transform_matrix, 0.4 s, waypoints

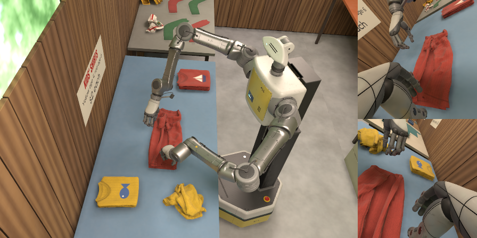R 666 -186 124, 0 0 -100, 68 73 0, 33, tips 15 26 134, 25 76 136, 7 75 135, -11 76 131. L 638 102 114, 0 0 -100, -27 96 0, 33, tips 15 -26 134, 25 -75 135, 6 -76 135, -12 -76 132. Base. Camera 946 1076 1590, -22 -63 -74, -96 29 4
right matrix: -0.729 0.685 0.005 0.666 0.685 0.729 -0.002 -0.186 -0.005 0.002 -1.000 0.124; gripper: 0.033; thumb: 0.015 0.026 0.134; index: 0.025 0.076 0.136; middle: 0.007 0.075 0.135; ring: -0.011 0.076 0.131
left matrix: -0.962 -0.273 -0.003 0.638 -0.273 0.962 0.002 0.102 0.002 0.002 -1.000 0.114; gripper: 0.033; thumb: 0.015 -0.026 0.134; index: 0.025 -0.075 0.135; middle: 0.006 -0.076 0.135; ring: -0.012 -0.076 0.132
base: 0.000 0.000 0.000

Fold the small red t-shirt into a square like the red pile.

right matrix: -0.894 0.448 0.006 0.710 0.448 0.894 -0.001 -0.046 -0.006 0.002 -1.000 0.109; gripper: 0.034; thumb: 0.015 0.027 0.134; middle: 0.007 0.076 0.135
left matrix: -0.999 -0.050 -0.004 0.624 -0.050 0.999 -0.001 0.093 0.004 0.000 -1.000 0.089; index: 0.025 -0.076 0.135; middle: 0.006 -0.075 0.135
